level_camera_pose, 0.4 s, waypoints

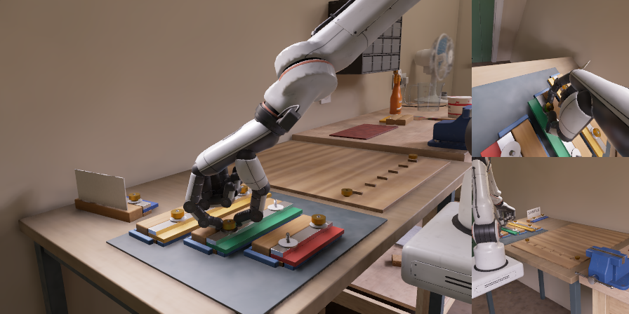R -25 283 642, 1 100 0, -98 1 22, 4, tips 15 48 155, 33 82 157, 9 63 99, -14 58 88, -31 58 79. Camera 317, -1 24 97, 100 4 0
R494571410501600500402501522004t500500500i500500500m500500500r500500500l500500500

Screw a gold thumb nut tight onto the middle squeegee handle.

R494571410501600500403501522000t512505497i494496497r500500499
